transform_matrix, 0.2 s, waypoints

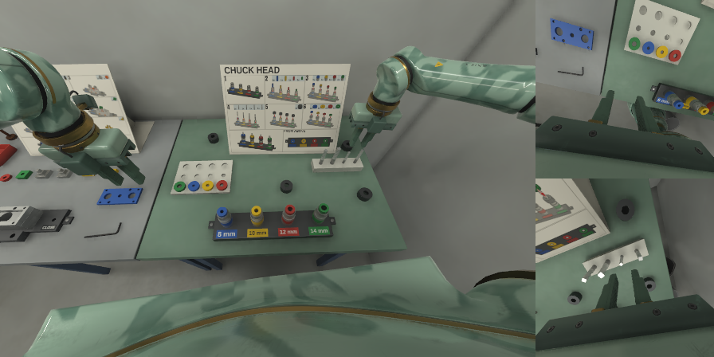R 483 -339 139, -1 0 -100, -23 -97 0, 24. L 372 270 216, 0 -1 -100, -6 -100 1, 37. Base. Camera 122 -8 544, 54 -7 -84, -12 -99 0
right matrix: 0.973 -0.231 -0.005 0.483 -0.231 -0.973 0.003 -0.339 -0.006 -0.002 -1.000 0.139; gripper: 0.024
left matrix: 0.998 -0.064 -0.002 0.372 -0.064 -0.998 -0.008 0.270 -0.002 0.008 -1.000 0.216; gripper: 0.037
base: 0.000 0.000 0.000

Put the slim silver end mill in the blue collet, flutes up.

right matrix: 0.974 -0.225 0.011 0.495 -0.225 -0.974 0.000 -0.336 0.011 -0.003 -1.000 0.114
left matrix: 0.998 -0.063 -0.002 0.372 -0.063 -0.998 -0.003 0.275 -0.002 0.003 -1.000 0.217
